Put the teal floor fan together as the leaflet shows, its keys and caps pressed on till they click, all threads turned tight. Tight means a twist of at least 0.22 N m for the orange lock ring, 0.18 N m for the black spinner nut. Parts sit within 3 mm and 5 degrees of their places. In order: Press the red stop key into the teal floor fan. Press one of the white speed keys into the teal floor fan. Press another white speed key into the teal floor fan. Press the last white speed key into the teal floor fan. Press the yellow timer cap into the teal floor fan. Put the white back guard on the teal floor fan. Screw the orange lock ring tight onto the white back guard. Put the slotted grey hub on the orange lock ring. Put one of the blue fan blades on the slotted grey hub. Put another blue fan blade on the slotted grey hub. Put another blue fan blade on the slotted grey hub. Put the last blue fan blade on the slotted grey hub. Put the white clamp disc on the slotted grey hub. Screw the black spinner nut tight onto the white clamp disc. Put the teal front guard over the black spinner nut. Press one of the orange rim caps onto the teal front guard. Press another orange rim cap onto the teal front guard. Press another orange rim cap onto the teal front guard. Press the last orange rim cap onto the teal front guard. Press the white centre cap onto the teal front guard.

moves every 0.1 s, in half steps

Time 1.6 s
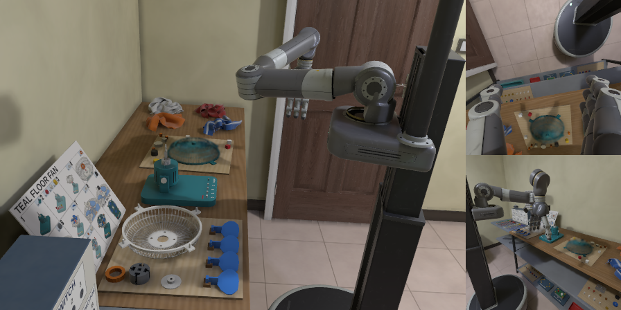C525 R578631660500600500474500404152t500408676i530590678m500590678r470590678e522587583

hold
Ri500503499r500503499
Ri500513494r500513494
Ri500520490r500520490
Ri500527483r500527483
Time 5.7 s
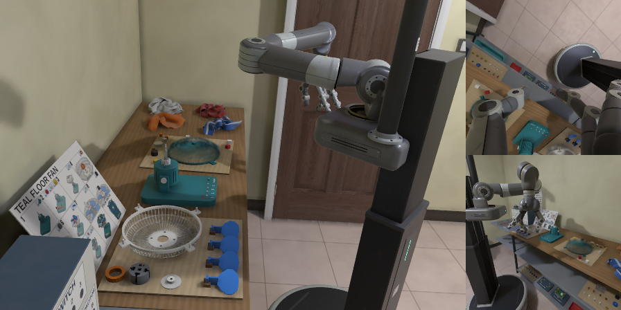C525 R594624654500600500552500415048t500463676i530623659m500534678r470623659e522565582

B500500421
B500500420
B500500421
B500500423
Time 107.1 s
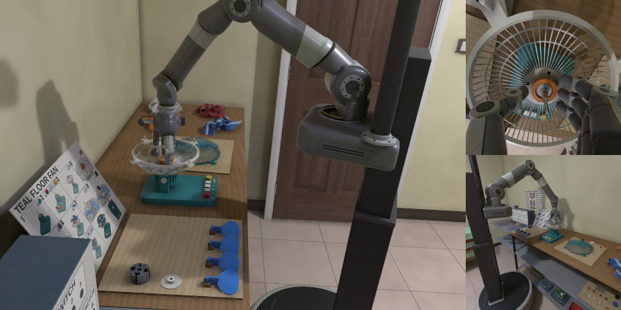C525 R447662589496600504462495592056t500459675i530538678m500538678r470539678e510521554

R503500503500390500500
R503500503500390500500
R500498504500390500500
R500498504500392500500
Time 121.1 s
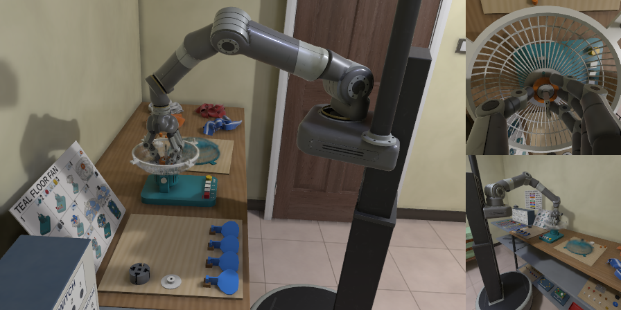C525 R446664589505600501599495485044t500470674i530520676m500537679r470521676e502540531

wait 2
R504500500t500511497i500498500m500490498r500496499
Rt500501500i500499500m500499500r500500501
Rt500499500i500502500m500502500r500502500
R502496499t500498500i500503500m500503500r500503500
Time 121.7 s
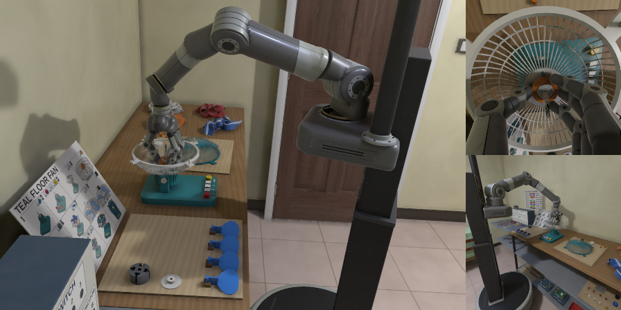C525 R446664589505600501599495484048t500468675i530521676m500538679r470522676e502539531

R502482499t500497500i500505500m500504500r500504500
R501462497t500492500i500514501m500507500r500513501
R501444478500494500500t500483500i500523501m500514499r500522501
R500438452500484500500t500481500i500525501m500516499r500525501
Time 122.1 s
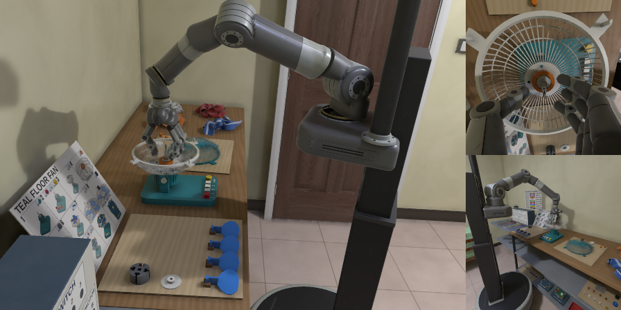C525 R446654585504600501599496487068t500457675i530538677m500549678r470538678e505534529

R501442420500470500500t500485500i500518501m500510499
R500450396500460500500t500491501m500502500r500510500
R501468383500458500500m500498500
R503486377500456500500i500502500m500497500
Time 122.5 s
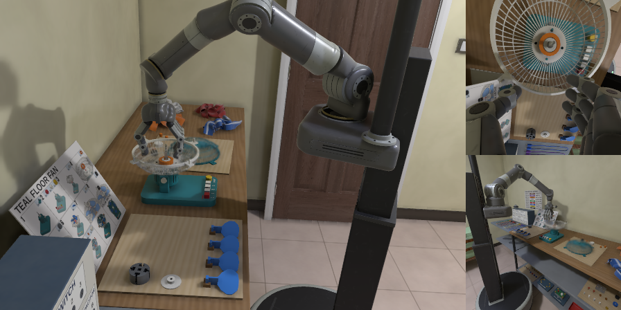C525 R447646566503600502599497513085t500446676i530551678m500554678r470552678e514523518

R501506378498454501500
R502522380498454501500
R501536383498456501500
R500544385498458501500
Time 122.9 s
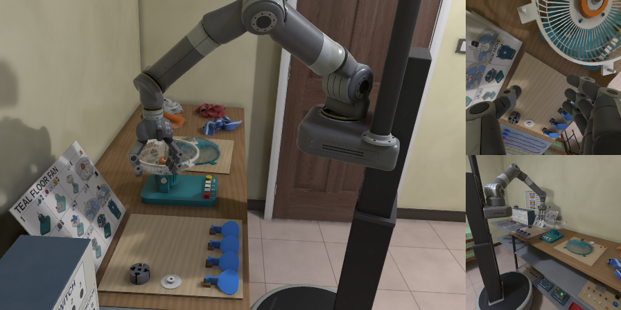C525 R447651536501600503586498550085t500445676i530552678m500553678r470552678e520522508

R501548387498458501500
R501548387498456501500
R502548386498456501500
R501548387498458501500
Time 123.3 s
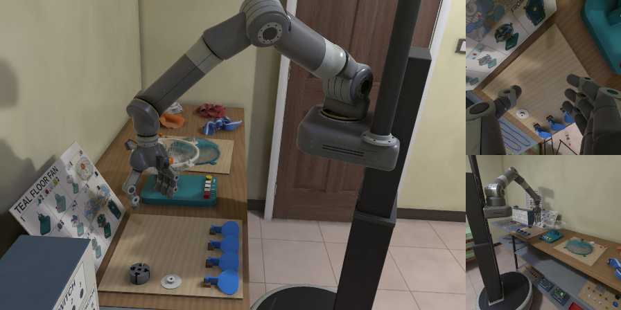C525 R447662510501600502565498576084t500445676i530552678m500553678r470552678e521528499

R501548387498458501500
R501546387496458502500
R502546386496458502500
R501546389498458501500
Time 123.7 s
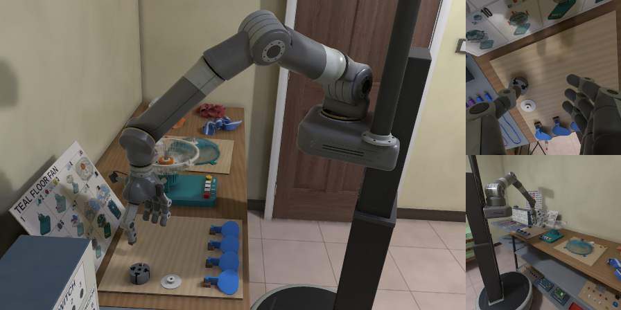C525 R447673485500600501536499593084t500445676i530552678m500553678r470552678e521537491

R501542402498464501500
R501534420498470501500
R500524443498478501500
R500516462498484501500
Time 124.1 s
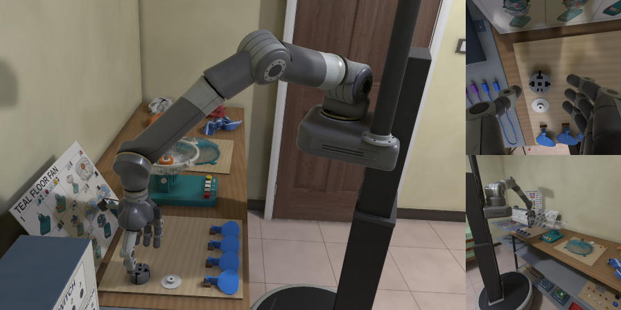C525 R447680468500600501516499599084t500445676i530552678m500553678r470552678e521547486

R500508480
R500502496498498501500
hold
hold
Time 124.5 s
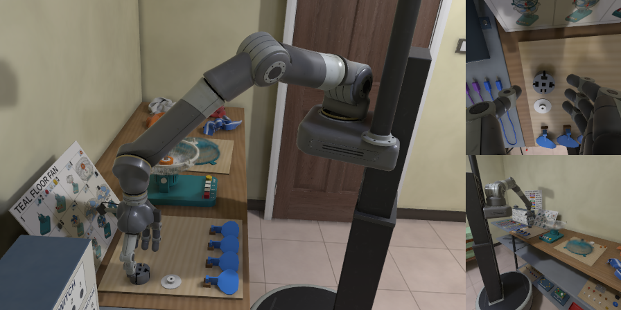C525 R447680467500600500513500599084t500445676i530552678m500553678r470552678e521548486

R500524500t500504499i500496500m500496500r500496500
R502546499t500512499i500488500m500488500r500488500
R502550499t500512500i500488500m500488500r500488500
R501538502498502501500t500512500i500488500m500488500r500488500
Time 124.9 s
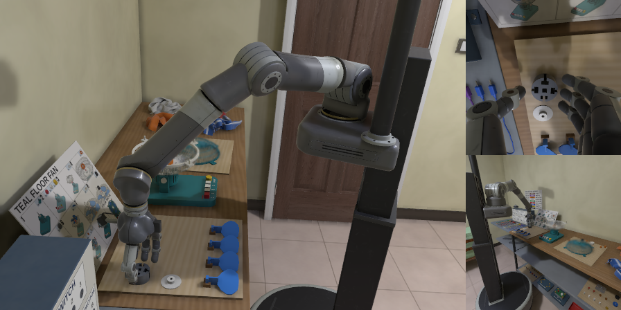C525 R448689467500600500514500599064t500455676i530542678m500542678r470542678e520554485

R501526502t500512500i500488500m500488500r500488500
R498516501t500512500i500488500m500488500r500488500
R500510500t500511500i500490500m500490500r500490500
Rt500507499i500499500m500496499r500499500
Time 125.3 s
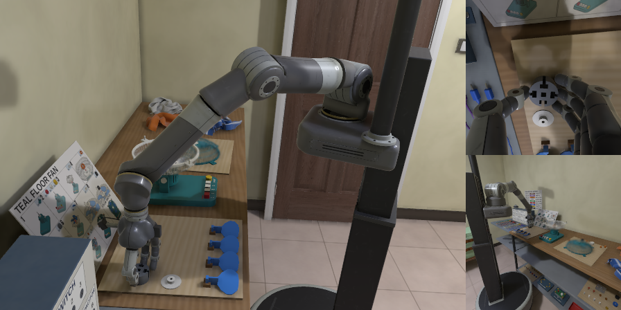C525 R447692467499600499514501599050t500463676i530529678m500536679r470529678e519557486

Rt500515495i500497498m500490497r500497498
Rt500523492i500494497m500485496r500494497
Rt500521493m500484496
Rt500521493i500492498m500478495r500492498
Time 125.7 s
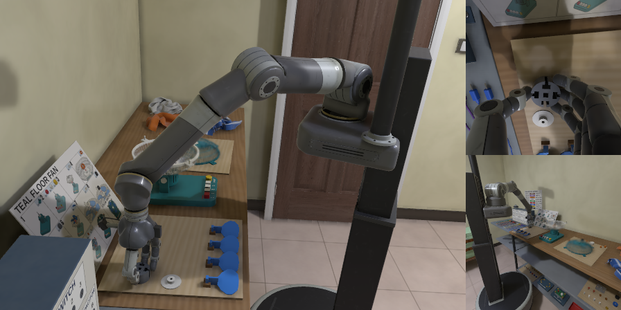C525 R447692467499600500514501599048t500467674i530525676m500539678r470525676e519557486

Rt500521494i500493499m500475495r500492499
hold
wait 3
R500488500
R501472502
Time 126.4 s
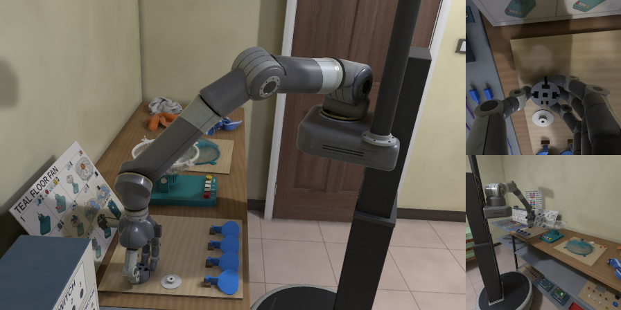C525 R447691467500600500514500599048t500467675i530524676m500538679r470524676e519556486

R500450513
R501434530500498500500
R499428564500496500500
R500430595502496499500
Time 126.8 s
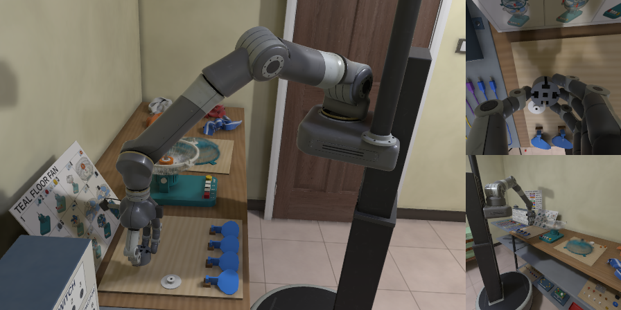C525 R447678474499600499513501599048t500467675i530524676m500538679r470524677e520543489

R500434610501496497500
R500440615501496497500
R499442617502494499500
R500442615502494499500
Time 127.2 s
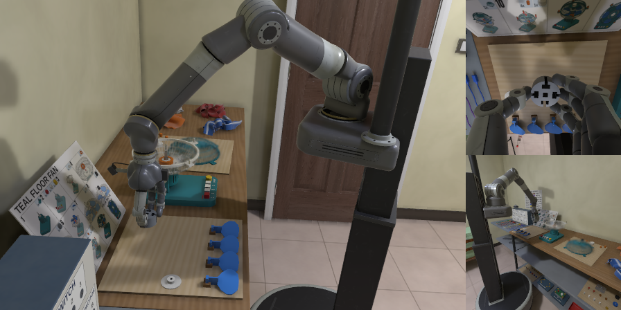C525 R447665499499600500509500600048t500467675i530524676m500538679r470524677e520527502

R500442615502496499500
R500442615502496499500
R498442615502494499500
R500444615
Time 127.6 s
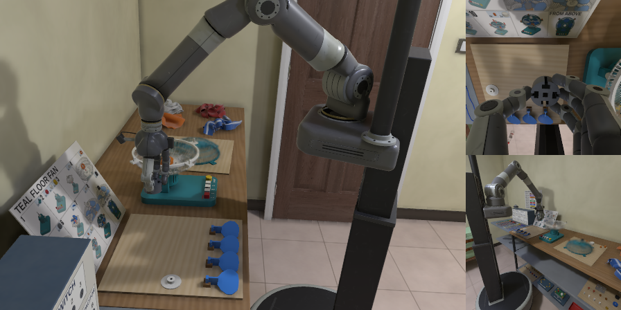C525 R447652525499600500505500600048t500467675i530524676m500538679r470524677e521516515

R501446616501496497500
R498446615499494498500
R500456619500494500500
R500468623502496499500
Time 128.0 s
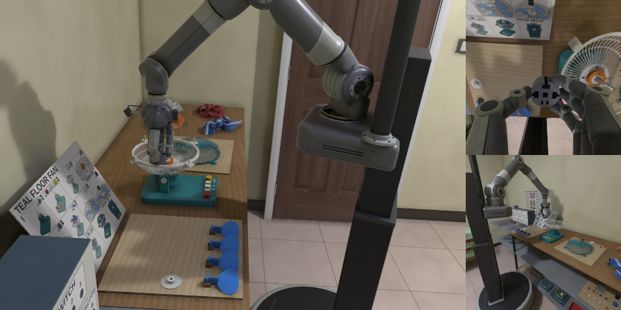C525 R447640551499600500501500600048t500467675i530524676m500538679r470524677e522508530

R501482625502496499500
R498496624502496499500
R500506610502496499500
R501510592
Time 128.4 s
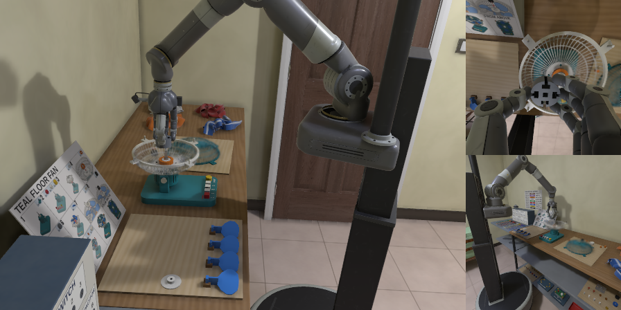C525 R448639578500600501498499600048t500467675i530524676m500538679r470524677e519509543

R500508566501498502500
R500508544501498502500
R498504521
R500500504
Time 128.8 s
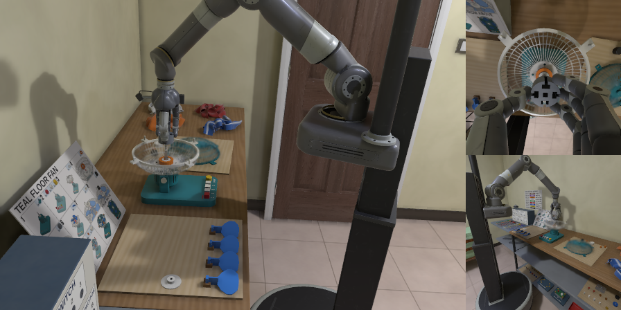C525 R447641588499600501496499600048t500467675i530524676m500538679r470524677e517511549

hold
hold
R499506498502500499500
R497514499
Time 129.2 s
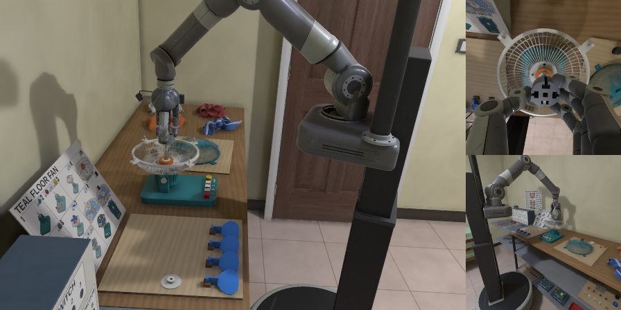C525 R448641588499600501496499600048t500467675i530524676m500538679r470524677e516512549

R499520498502500499500
R500524500
R500524500t500521494m500475494
R500522500
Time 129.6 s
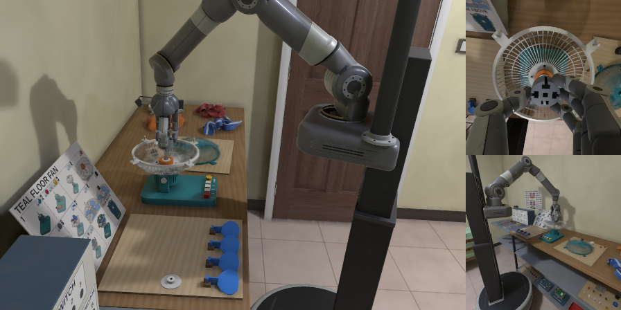C525 R447645588500600502496498600048t500467675i530524676m500538679r470524677e514515549

R502518499
R502514499
R500512500
R500512500
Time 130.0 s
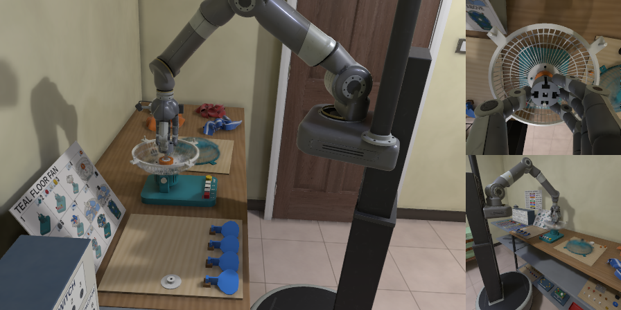C525 R447650588500600502496498600048t500467675i530524676m500538679r470524677e513516549

hold
hold
hold
R500510500
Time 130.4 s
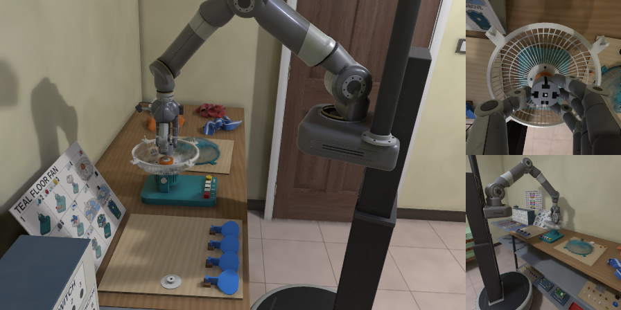C525 R447651588499600502496497600048t500467675i530524676m500538679r470524677e513517549

R500520500
R500522500
R500518500
R500514500
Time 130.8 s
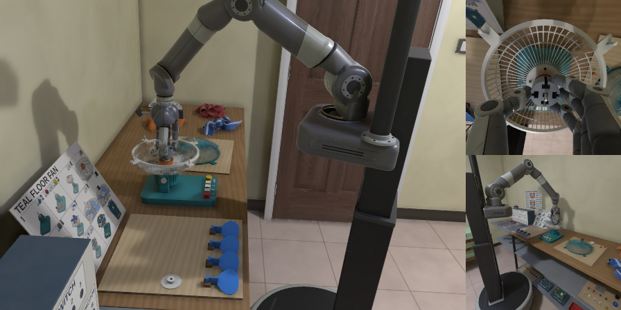C525 R447655588500600503496497600048t500467675i530524676m500538679r470524677e511519550

R500512500
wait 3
Rt500516496i500496499m500481495r500495498
Rt500505499i500499500m500493499r500498500
R500498500t500499500i500501500m500501500r500501500
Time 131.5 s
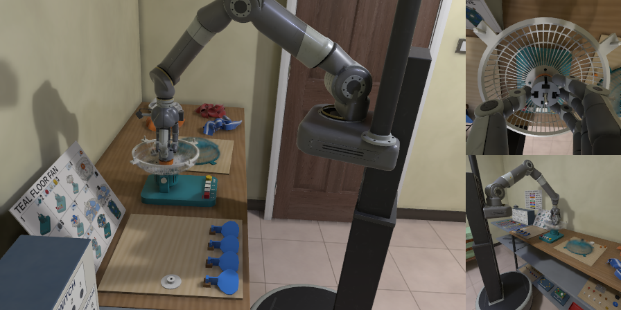C525 R447656588499600502496498600048t500467675i530524676m500538679r470524676e510520550

Rt500498500i500502500m500502500r500502500
R500498500t500497500i500503500m500503500r500503500
R500494500t500496500i500504500m500504500r500504500
R500480500t500490500i500515501m500508500r500517501
R504464498t500492500m500505499r500515501
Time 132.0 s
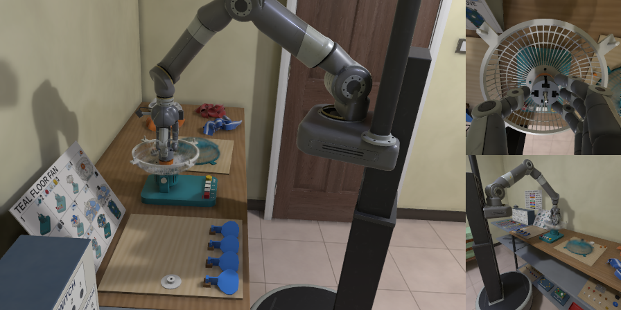C525 R447654588499600503496497600060t500461676i530531677m500544679r470531677e511519550

R510444489i500511501m500500499
R518436481m500496499
R522452476
R522476476m500498500
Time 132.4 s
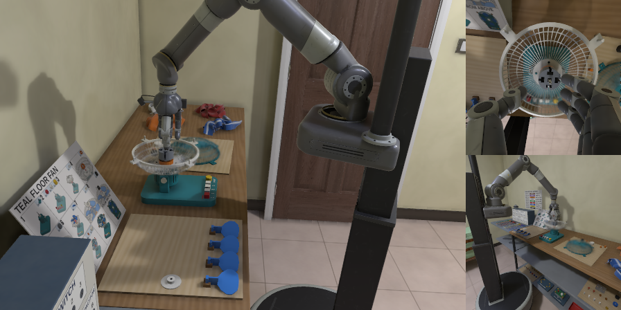C525 R451643584499600502496497600064t500456675i530542678m500543678r470542678e518510546

R514492487
hold
hold
hold
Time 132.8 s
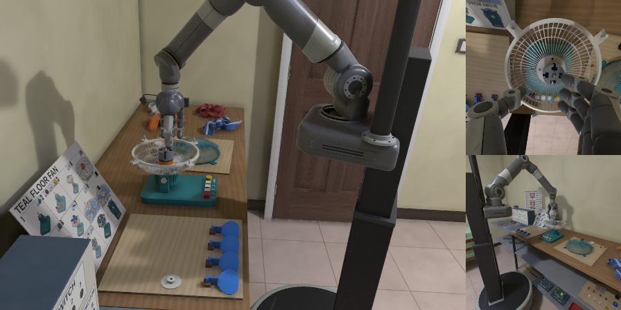C525 R452642583499600503496497600064t500456675i530542678m500543678r470542678e519508545

Rt500497501i500505501m500502501r500505501
Rt500485504i500522502m500514503r500522502
Rt500468504i500547498m500527503r500547499
Rt500458500i500564486m500540500r500565486
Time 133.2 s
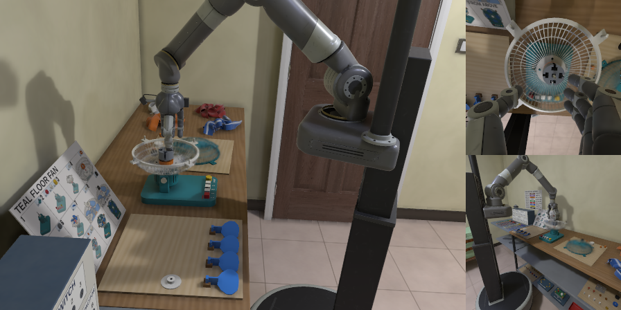C525 R452642583499600502496497600091t500442679i530565680m500557681r470566681e519509545

Rt500466497i500551484m500530498r500556479
Ri500530486m500520496r500527486
Ri500514491r500515488
Rt500496499i500511491r500508493
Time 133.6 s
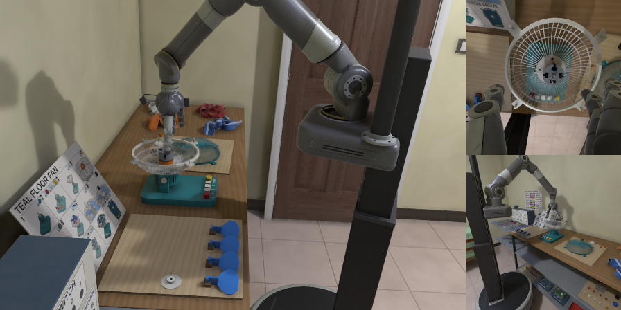C525 R452642583499600503496497600152t500410677i530617663m500589678r470618662e519509545

hold
R501500497t500507499m500491500
R506500493t500512499m500488500
R513500485t500510499m500488500
